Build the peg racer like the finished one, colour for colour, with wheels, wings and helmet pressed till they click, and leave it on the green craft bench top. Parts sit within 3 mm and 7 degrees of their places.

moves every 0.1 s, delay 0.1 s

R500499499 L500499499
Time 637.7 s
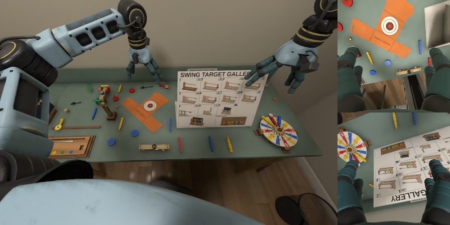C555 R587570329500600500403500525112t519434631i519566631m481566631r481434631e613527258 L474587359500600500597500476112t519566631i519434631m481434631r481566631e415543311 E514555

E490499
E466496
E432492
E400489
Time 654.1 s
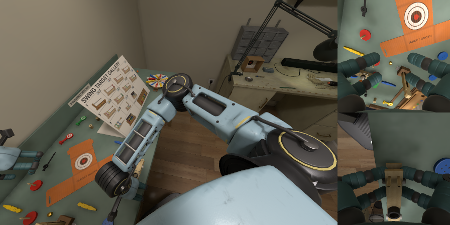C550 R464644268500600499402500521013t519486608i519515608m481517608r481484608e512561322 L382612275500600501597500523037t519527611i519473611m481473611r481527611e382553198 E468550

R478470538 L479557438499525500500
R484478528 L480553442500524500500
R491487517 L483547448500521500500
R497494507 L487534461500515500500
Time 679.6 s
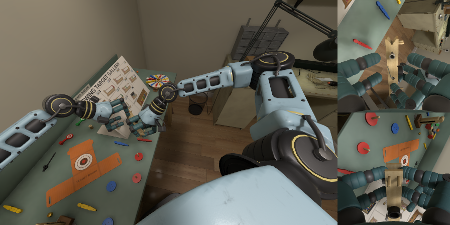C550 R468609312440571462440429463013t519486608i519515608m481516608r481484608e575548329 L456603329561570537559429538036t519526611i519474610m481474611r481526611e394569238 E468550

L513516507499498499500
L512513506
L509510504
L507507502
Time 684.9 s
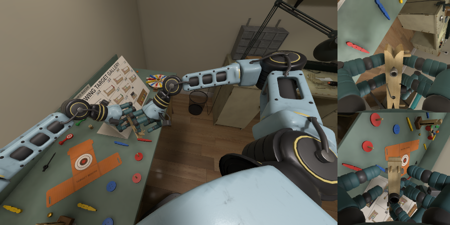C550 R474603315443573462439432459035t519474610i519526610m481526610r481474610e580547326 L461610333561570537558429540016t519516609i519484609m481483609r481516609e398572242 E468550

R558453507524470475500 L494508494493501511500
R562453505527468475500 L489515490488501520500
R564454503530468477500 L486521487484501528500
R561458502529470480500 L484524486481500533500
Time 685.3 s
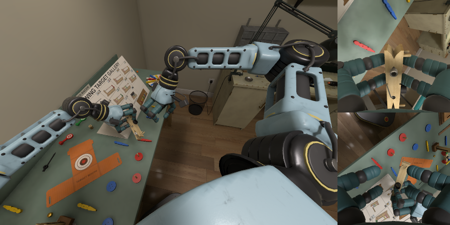C550 R492589318474592470443460428035t519474610i519526610m481526610r481474610e583539323 L460613331554578532565437544016t519516609i519484609m481483609r481516609e398570244 E468550

R554463501527473484500 L482526485480500535500
R540473501521480488500 L482525486480500534500
R524484500 L483523487482500532500
R510493500506494496500 L487517490486500525500
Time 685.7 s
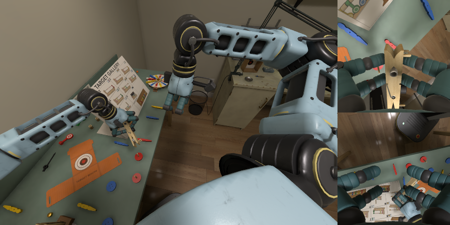C550 R511577320496600495465494407035t519474610i519526610m481526610r481474610e588535319 L454622327522597512581475553016t519516609i519484609m481484609r481516609e404562253 E468550

hold
hold
R499499498500500499500
hold
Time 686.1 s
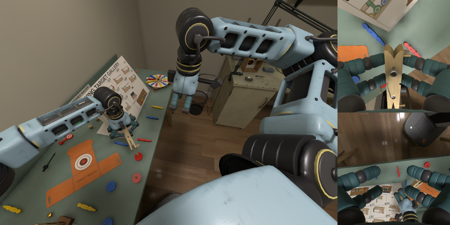C550 R513575320500600500469500405035t519474610i519526610m481526610r481474610e588535318 L450626324501600500584499555016t519516609i519484609m481484609r481516609e411560258 E468550

R500499498
B499499500
B493496500
B482489500
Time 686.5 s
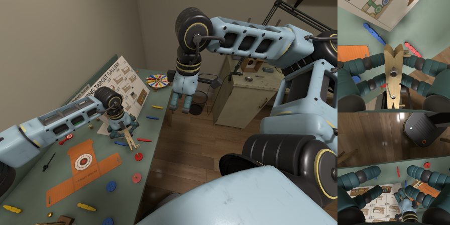C550 R513575320500600500469500405035t519474610i519526610m481526610r481474610e588535319 L450626324500600500584500555016t519516609i519484609m481484609r481516609e412560259 E468550

B469481500
L504497496 B458474501
B452471501
B450470500
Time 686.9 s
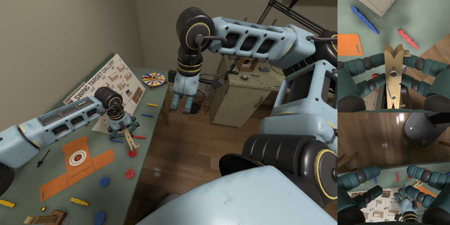C550 R514575319501600500469500405035t519474610i519526610m481526610r481474610e591535318 L451626323501600500584499554016t519516609i519484609m481484609r481516609e413559257 E468550

B453471500
B460475500
B470481500
B482489500
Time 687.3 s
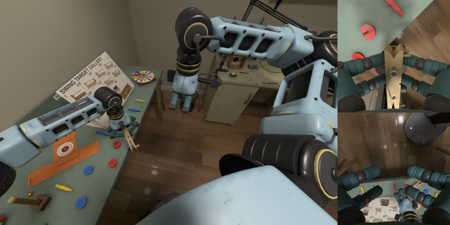C550 R513575320500600500469500405035t519474610i519526610m481526610r481474610e586535320 L449626325500600500584500555016t519516609i519484609m481484609r481516609e410560259 E468550

hold
hold
hold
hold
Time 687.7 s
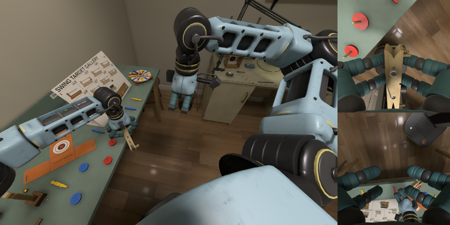C550 R513575320500600500469500405035t519474610i519526610m481526610r481474610e587535320 L449626324500600500584500555016t519516609i519484609m481484609r481516609e410560259 E468550

hold
hold
hold
hold
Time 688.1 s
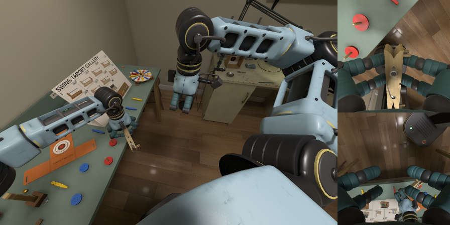C550 R514575320500600500469500405035t519474610i519526610m481526610r481474610e588535319 L450626324500600500584500554016t519516609i519484609m481484609r481516609e411560259 E468550

hold
hold
hold
L494506493500508500500
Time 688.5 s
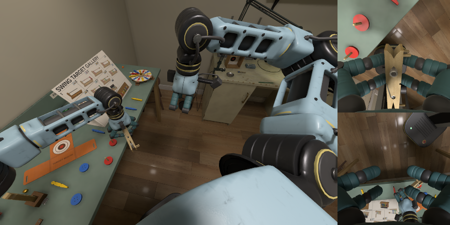C550 R513575320500600500469500405035t519474610i519526610m481526610r481474610e588535319 L450626324500600500584500555016t519516609i519484609m481484609r481516609e412560258 E468550

L486515488500516500500
L477524483500526500500
L472528479501531501500
L473528479501531501500
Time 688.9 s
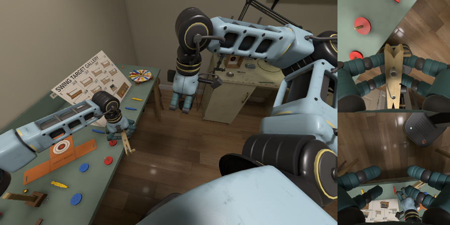C550 R513575320500600500469500405035t519474610i519526610m481526610r481474610e588535319 L446630322500600500591500542016t519516609i519484609m481484609r481516609e408561256 E468550

L476525481501527501500
L485517487500519500500
hold
Li500508496m500508494
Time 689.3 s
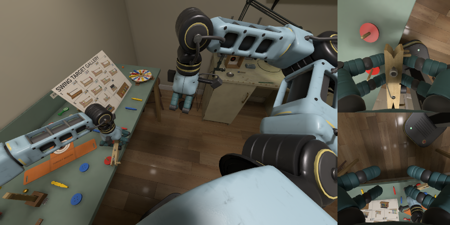C550 R514575320500600500469500405035t519474610i519526610m481526610r481474610e588535319 L439639316499600501599500511016t519516609i519484609m481484609r481516609e403564251 E468550

L499500498
hold
hold
L491500503
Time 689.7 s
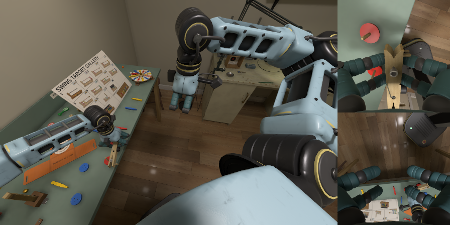C550 R513575320500600500469500405035t519474610i519526610m481526610r481474610e588535319 L438640315500600501600500508016t519516609i519484609m481484608r481516609e402564250 E468550

L481500509
L472501514
L468502515500501500500
L472503513
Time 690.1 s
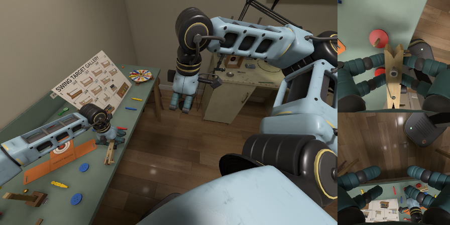C550 R513575320500600500469500405035t519474610i519526610m481526610r481474610e588535319 L432640319500600501600500508016t519516609i519484609m481484608r481516609e402564250 E468550

L478504509
L487503505
hold
hold
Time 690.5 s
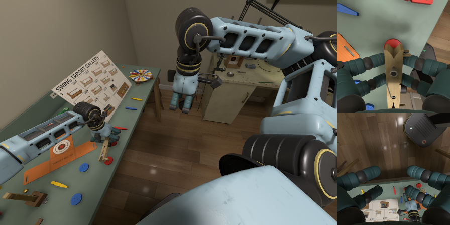C550 R514575320500600500469500405035t519474610i519526610m481526610r481474610e588535319 L425641322500600500600500507016t519516609i519484609m481484608r481516609e403565251 E468550

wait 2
L500501499501500500500
L500503499
L500505499
L500506499
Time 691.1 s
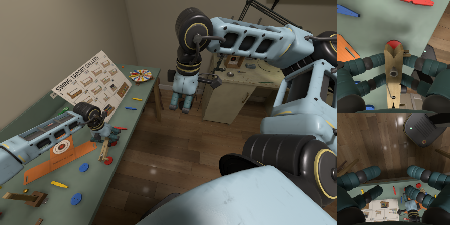C550 R513575320500600500469500405035t519474610i519526610m481526610r481474610e588535319 L425642322500600501600500507016t519516609i519484609m481484608r481516609e403566251 E468550

L500506499
L500505498
L500503498
hold
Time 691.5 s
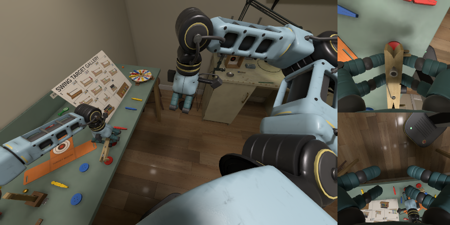C550 R513575320500600500469500405035t519474610i519526610m481526610r481474610e588535319 L425644322500600501600500507016t519516609i519484609m481484608r481516609e404567251 E468550

hold
hold
L500506499
L500512499
L501516499
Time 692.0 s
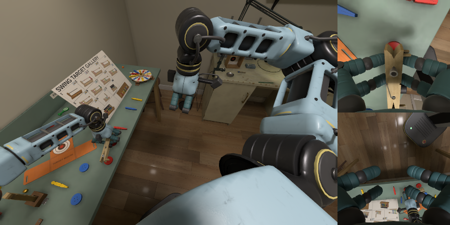C550 R513575320500600500469500405035t519474610i519526610m481526610r481474610e588535319 L425645322500600501600500507016t519516609i519484609m481484608r481516609e404567251 E468550

L500517499
L500515498
L500512498
Li500508495m500507496
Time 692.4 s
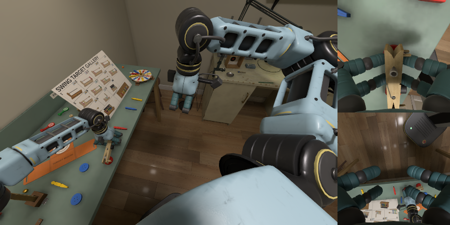C550 R513575320500600500469500405035t519474610i519526610m481526610r481474610e588535319 L425650322500600501600500507016t519516609i519484609m481484608r481516609e406570252 E468550

hold
hold
hold
Lt500496498i500506497m500506497r500495497
Lt500499499i500502499m500502499r500498499
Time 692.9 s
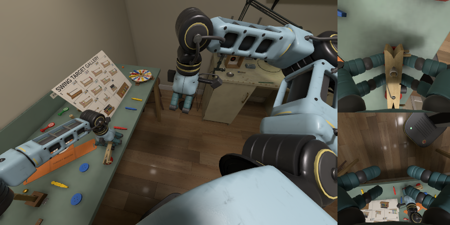C550 R513575320500600500469500405035t519474610i519526610m481526610r481474610e588535319 L425652322500600501600500507016t519516609i519484609m481484609r481516609e406571252 E468550

Lt500501500i500499500m500499500r500501500
Lt500503500i500497500m500497500r500503500
Lt500505500i500495500m500495500r500505500
Lt500510502i500490502m500490502r500510502
Li500492502m500492502
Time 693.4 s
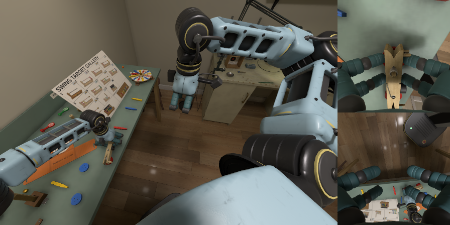C550 R513575320500600500469500405035t519474610i519526610m481526610r481474610e588535319 L425652322500600501600500507023t519519609i519481609m481481609r481519609e406571252 E468550

Lt500505502r500506502
Lm500498501r500502501
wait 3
L500498499
L500493499
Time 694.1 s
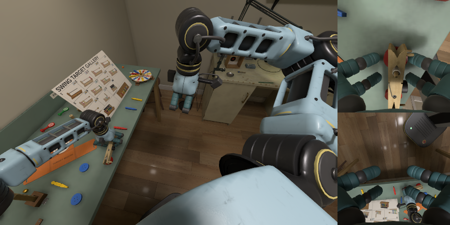C550 R513575320500600500469500405035t519474610i519526610m481526610r481474610e588535319 L425652322500600501600500507038t519527611i519473611m481473611r481527611e406571252 E468550

L499484498
L496472494
L491464487
L477472469
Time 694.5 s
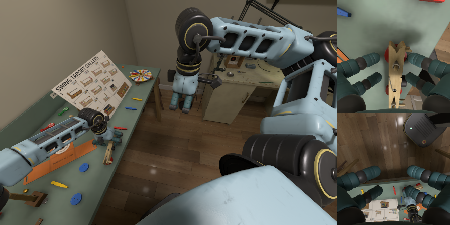C550 R513575320500600500469500405035t519474610i519526610m481526610r481474610e588535319 L425648322500600502600500507038t519527611i519473611m481473611r481527611e404568251 E468550

L462485451
L452498438499500499500
L448505433
L453508438
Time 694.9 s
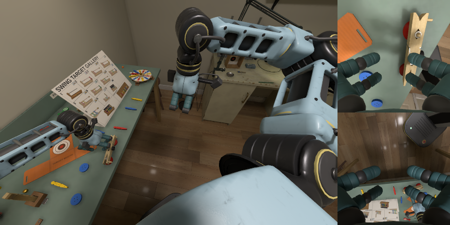C550 R513575320500600500469500405035t519474610i519526610m481526610r481474610e588535319 L415641309499600502600500507038t519527611i519473611m481473611r481527611e392564238 E468550

L460507447
L474505465498500500500
hold
L496501493
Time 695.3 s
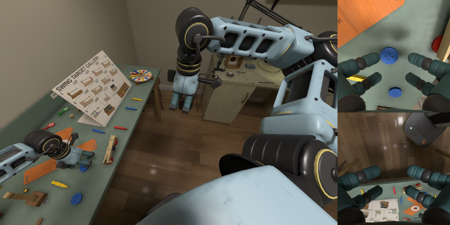C550 R514575320500600500469500405035t519474610i519526610m481526610r481474610e589535319 L402643292500600502600500507038t519527611i519473611m481473611r481527611e385563221 E468550

hold
hold
hold
L499508500500499500500
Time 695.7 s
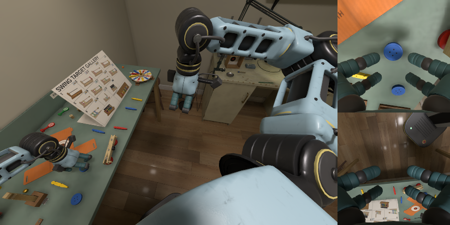C550 R513575320500600500469500405035t519474610i519526610m481526610r481474610e588535319 L400644290500600500600500507038t519527611i519473611m481473611r481527611e384563220 E468550

L499517501
L499525502
L500527501
L500523500
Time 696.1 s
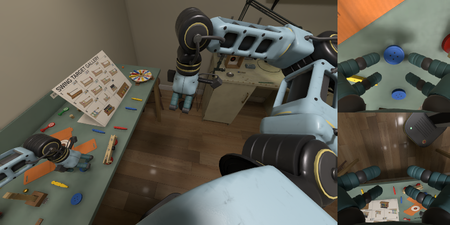C550 R513575320500600500469500405035t519474610i519526610m481526610r481474610e588535319 L400648291500600500600500508038t519527611i519473611m481473611r481527611e385565222 E468550

L500518499
L500513499
L500510499
L501507499
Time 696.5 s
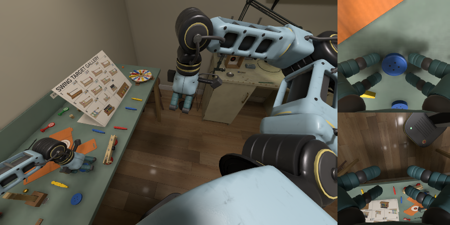C550 R513575320500600500469500405035t519474610i519526610m481526610r481474610e588535319 L400655291500600500600500508038t519527611i519473611m481473611r481527611e386568223 E468550

hold
hold
hold
Lt500497498i500503498m500503498r500497498
hold
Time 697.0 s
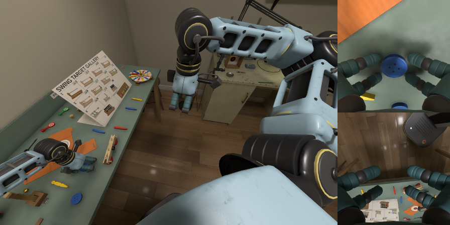C550 R513575321500600500469500405035t519474610i519526610m481526610r481474610e588535320 L400656292500600500600500508037t519527611i519473611m481473611r481527611e386568224 E468550

L500504499t500496499i500504499m500504499r500496499
Lt500495500i500505500m500505500r500495500
Lt500495500i500505500m500505500r500495500
Lt500495500i500505500m500505500r500495500
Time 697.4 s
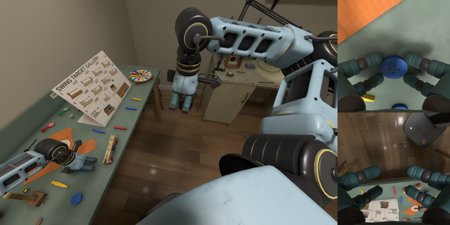C550 R513575320500600500469500405035t519474610i519526610m481526610r481474610e588535319 L400656292500600500600500508029t519522609i519477609m481477609r481523609e386568224 E468550

Lt500495500i500505500m500505500r500495500
Lt500500501i500500501m500500501r500500501
Lt500500499i500502499m500502499r500498499
Lt500499499i500503498m500503498r500497498
L500499499
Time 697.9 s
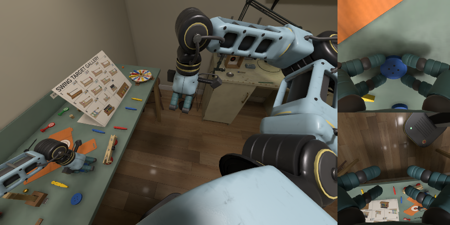C550 R513575320500600500469500405035t519474610i519526610m481526610r481474610e588535319 L400656292500600500600500508021t519519609i519481609m481481609r481519609e386568224 E468550

L500494499t500498499
L501485500e498491501
L503476502
L510470511
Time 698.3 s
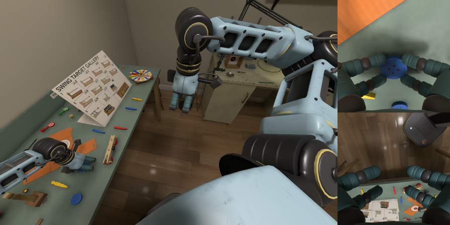C550 R514575320500600500469500405035t519474610i519526610m481526610r481474610e589535319 L400654292500600500600500508020t519518608i519482608m481481608r481518608e386567223 E468550

L522468525
L533469540
L542472551
L546474556
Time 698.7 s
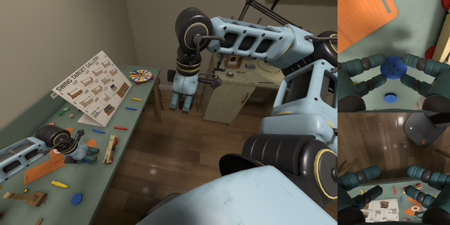C550 R513575320500600500469500405035t519474610i519526610m481526610r481474610e588535319 L407644301500600500600500508020t519518608i519482608m481481608r481518608e387564229 E468550

L548476558
L543487551
L534504538
L521515524
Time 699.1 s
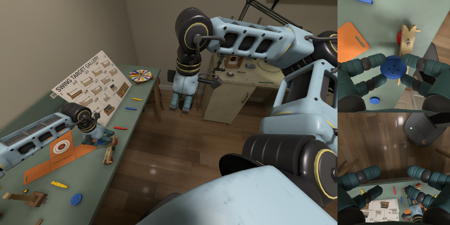C550 R513575320500600500469500405035t519474610i519526610m481526610r481474610e588535319 L421638319500600499600500508020t519518608i519482608m481481608r481518608e398563246 E468550

L511514511
hold
hold
hold
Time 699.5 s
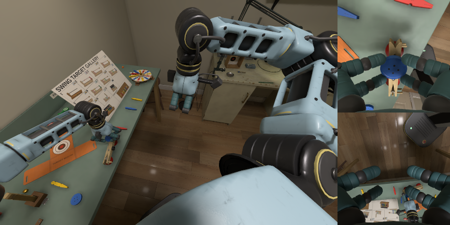C550 R513575320500600500469500405035t519474610i519526610m481526610r481474610e588535319 L425642323500600500600500508020t519518608i519482608m481481608r481518608e405566252 E468550

hold
L500502500
L501504501
L501506501
L501507500
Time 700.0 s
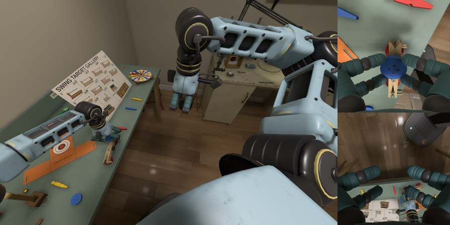C550 R513575320500600500469500405035t519474610i519526610m481526610r481474610e588535319 L425643324500600500600500508020t519518608i519482608m481481608r481518608e405566252 E468550

L500507499
L500506499
hold
hold
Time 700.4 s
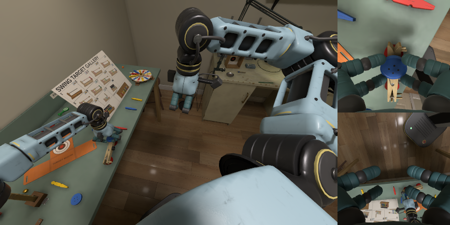C550 R513575320500600500469500405035t519474610i519526610m481526610r481474610e588535319 L426645324500600500600500508020t519518608i519482608m481481608r481518608e406568253 E468550

hold
L499500498
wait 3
Li500502499m500502499r500498499
Lt500499500i500501500m500501500r500499500
Lt500501500i500499500m500499500r500501500
Lt500502500i500498500m500498500r500502500
hold
hold
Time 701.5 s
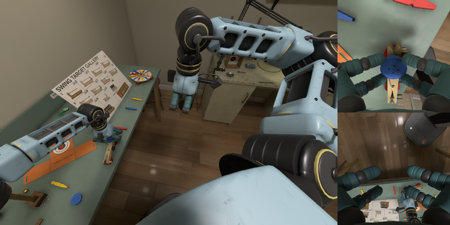C550 R513575320500600500469500405035t519474610i519526610m481526610r481474610e588535319 L426646324500600500600500508023t519520608i519480608m481480608r481520609e406568253 E468550

L500499499
L500498499
L500495499
L500493499
L500491498
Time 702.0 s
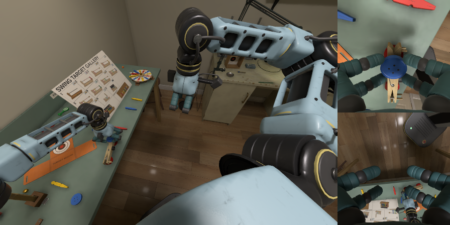C550 R513575320500600500469500405035t519474610i519526610m481526610r481474610e588535319 L426645324500600500600500508024t519520608i519480608m481479608r481520608e406568253 E468550

L500493498t500501500
Li500499500r500501500
Lt500501501i500499501m500499501
Lr500501501
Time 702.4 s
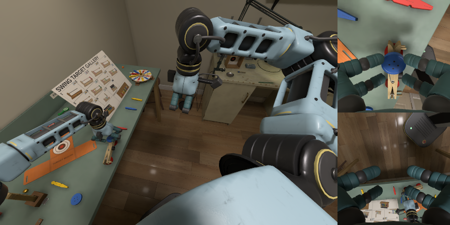C550 R513575320500600500469500405035t519474610i519526610m481526610r481474610e588535319 L426643324500600500600500508026t519521609i519479609m481479609r481521608e406567253 E468550

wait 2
Lt500495500i500505500m500505500r500495500
hold
Lt500495500i500505500m500505500r500495500
Lt500495500i500505500m500505500r500495500
Lt500495500i500505500m500505500r500495500
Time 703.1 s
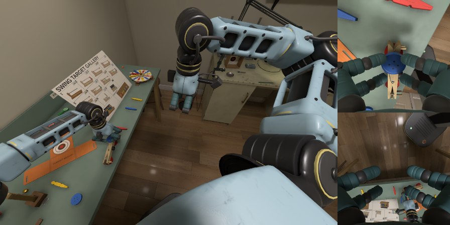C550 R513575320500600500469500405035t519474610i519526610m481526610r481474610e588535319 L426643324500600500600500508017t519517609i519483609m481483609r481517609e406567253 E468550

Lt500495500i500505500m500505500r500495500
Lt500495500i500505500m500505500r500495500
Lt500495500i500505500m500505500r500495500
Lt500495500i500505500m500505500r500495500
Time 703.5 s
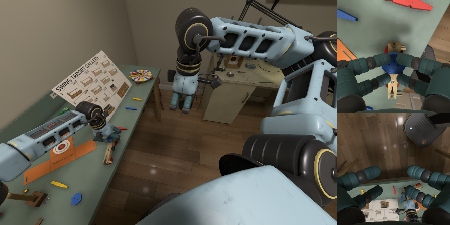C550 R513575320500600500469500405035t519474610i519526610m481526610r481474610e588535319 L426643324500600500600500508006t519510609i519488609m481488609r481512609e406567253 E468550

Lt500495500i500505500m500505500r500495500
L500501499t500499500i500501500m500501500r500499500
L500503499t500495496i500508494m500508494r500492494
L500506499t500497498i500505497m500504497r500496497
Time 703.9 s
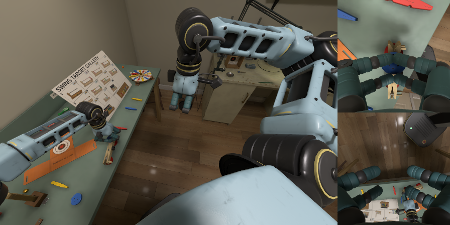C550 R513575320500600500469500405035t519474610i519526610m481526610r481474610e588535319 L426643324500600500600500508000t519506610i519492610m481493609r481507609e406567253 E468550

L500507498t500498499i500503499m500502499r500498499
L500508498t500496497i500507496m500506496r500494496
L500511498t500489491i500516486m500516486r500484486
L499514498t500484484i500522475m500522475r500478475
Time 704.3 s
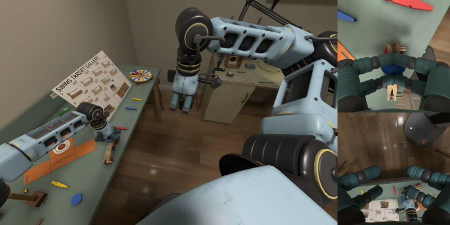C550 R513575320500600500469500405035t519474610i519526610m481526610r481474610e588535319 L426644324500600501600500508000t519505608i519494608m481494608r481506608e406567253 E468550

L499515498t500484484i500522474m500522475r500478475
L498515498t500485486i500522476m500521477r500479477
Li500522477
Lm500521478r500479478
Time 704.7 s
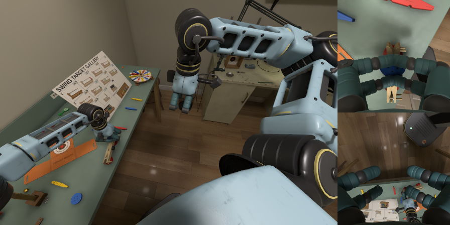C550 R513575321500600500469500405035t519474610i519526610m481526610r481474610e587535320 L425645325500600501600500508000t519504606i519495606m481496605r481504605e406568254 E468550

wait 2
L499508498t500488490i500519482m500518482r500482482
L499502498t500501499i500506495m500505495r500495495
L499496498t500517504i500486504m500485504r500515504
L498489497500500500500t500521506i500478506m500478506r500522506
